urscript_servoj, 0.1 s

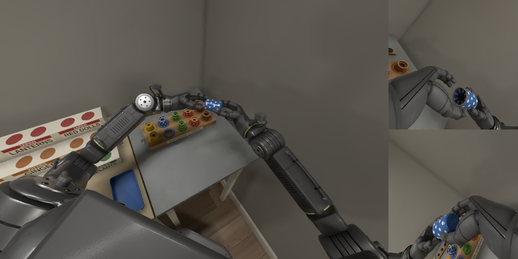R joints 35 21 -51 106 31 -26 108, 527 100 253, 2 100 0, 98 -2 -17, 35, tips 13 13 105, 20 61 105, 4 60 105, -8 35 47, -18 35 43. L joints 16 45 -14 105 106 -41 46, 527 161 254, -2 -100 1, -97 2 24, 56, tips 13 -5 105, 20 -73 106, 5 -73 105, -9 -34 55, -18 -33 49. Torso joints 753. Base. Head 22 51. Camera 124 30 618, 59 24 -77, 37 -93 0
servoj([0.6104, 0.3727, -0.8838, 1.8429, 0.5421, -0.4489, 1.8903]) # right
rq_move(145) # right
set_thumb([0.013, 0.013, 0.105]) # right
set_index([0.020, 0.061, 0.105]) # right
set_middle([0.004, 0.060, 0.105]) # right
set_ring([-0.008, 0.035, 0.047]) # right
set_little([-0.018, 0.035, 0.043]) # right
servoj([0.2708, 0.7798, -0.2448, 1.8325, 1.8492, -0.7161, 0.8052]) # left
rq_move(79) # left
set_thumb([0.013, -0.005, 0.105]) # left
set_index([0.020, -0.073, 0.106]) # left
set_middle([0.005, -0.073, 0.105]) # left
set_ring([-0.009, -0.034, 0.055]) # left
set_little([-0.018, -0.033, 0.049]) # left
set_torso([0.753])
set_base([0.000, 0.000, 0.0000])
set_head([0.3834, 0.8836])

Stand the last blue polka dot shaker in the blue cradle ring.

rq_move(191) # right
set_thumb([0.014, 0.035, 0.100]) # right
set_index([0.019, 0.051, 0.102]) # right
set_middle([0.004, 0.050, 0.102]) # right
set_ring([-0.008, 0.035, 0.048]) # right
servoj([0.2835, 0.7620, -0.2887, 1.8598, 1.7956, -0.6744, 0.8564]) # left
rq_move(104) # left
set_thumb([0.013, -0.010, 0.105]) # left
set_index([0.020, -0.069, 0.106]) # left
set_middle([0.005, -0.068, 0.105]) # left
set_head([0.3808, 0.8838])
